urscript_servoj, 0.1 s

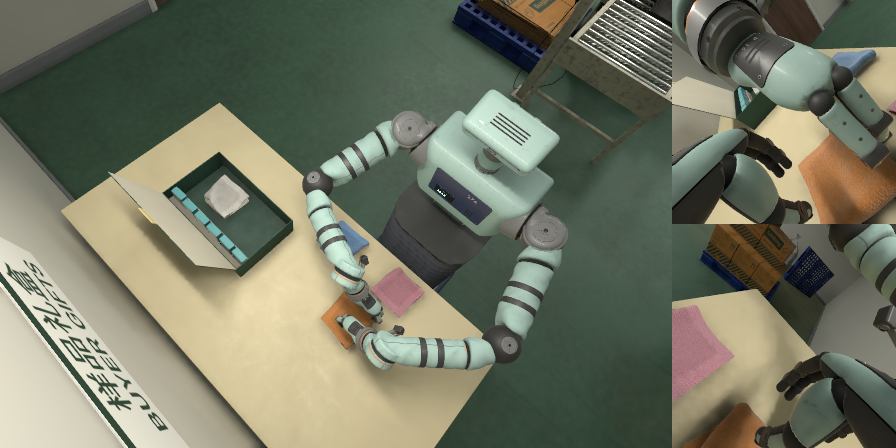R joints 73 35 -58 91 110 -74 -7, 479 27 124, 0 0 -100, -1 100 0, 41, tips 12 13 104, 18 66 105, 3 66 105. L joints 81 37 -67 71 127 -72 -28, 559 27 124, 0 0 -100, -1 100 0, 38, tips 13 -14 104, 18 -65 105, 4 -64 105. Torso joints 238. Base. Camera 772 56 1257, -34 -23 -91, -69 72 7
servoj([1.2742, 0.6077, -1.0208, 1.5861, 1.9153, -1.2928, -0.1188]) # right
rq_move(127) # right
set_thumb([0.012, 0.013, 0.104]) # right
set_index([0.018, 0.066, 0.105]) # right
set_middle([0.003, 0.066, 0.105]) # right
servoj([1.4159, 0.6430, -1.1672, 1.2357, 2.2143, -1.2537, -0.4863]) # left
rq_move(135) # left
set_thumb([0.013, -0.014, 0.104]) # left
set_index([0.018, -0.065, 0.105]) # left
set_middle([0.004, -0.064, 0.105]) # left
set_torso([0.238])
set_base([0.000, 0.000, 0.0000])

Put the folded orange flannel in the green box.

servoj([1.2714, 0.6112, -1.0191, 1.5888, 1.9162, -1.2919, -0.1213]) # right
set_thumb([0.013, 0.013, 0.104]) # right
set_index([0.018, 0.065, 0.106]) # right
servoj([1.4181, 0.6396, -1.1688, 1.2333, 2.2129, -1.2538, -0.4842]) # left
rq_move(133) # left
set_base([0.000, 0.012, 0.0002])
